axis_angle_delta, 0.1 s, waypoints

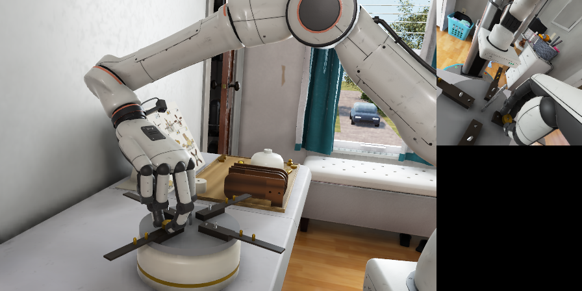R 556 -100 126, -6 4 -100, -81 58 8, 11, tips 11 50 175, 34 79 177, 8 85 178, -13 57 85, -30 57 77. Base. Camera 408 570 432, 9 -97 -23, -99 -10 5

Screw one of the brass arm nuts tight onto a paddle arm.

position: 0.0 0.1 0.1; rotation: 0.06 -0.08 -1.00 6.7; gripper: 0.0; thumb: 1.7 2.6 -0.9; index: -0.3 -0.9 -0.4; middle: -0.1 -1.5 -0.7; ring: -0.1 0.1 -0.3; little: 0.0 0.1 -0.2
base: 0.0 0.0 0.0
